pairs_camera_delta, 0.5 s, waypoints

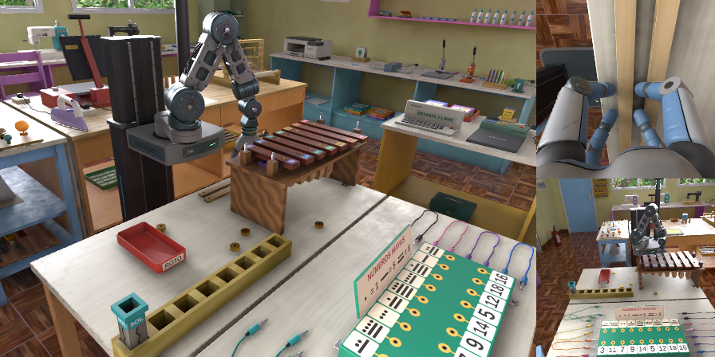R -79 -27 1477, -5 90 43, 8 44 -90, 47, tips 0 -33 158, 33 0 158, 0 33 157, -33 0 158. Base. Camera 642, 5 -90 -44

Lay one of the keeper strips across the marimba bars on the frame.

position x=+0 y=+0 z=+0 rotation rx=+0.0 ry=+0.8 rz=+0.4 grip=-18 thumb thumb_x=+0 thumb_y=+9 thumb_z=+0 index index_x=-11 index_y=+0 index_z=-1 middle middle_x=+0 middle_y=-11 middle_z=-1 ring ring_x=+11 ring_y=+0 ring_z=-1 | base forward=+0 left=+0 turn_left=+0.0
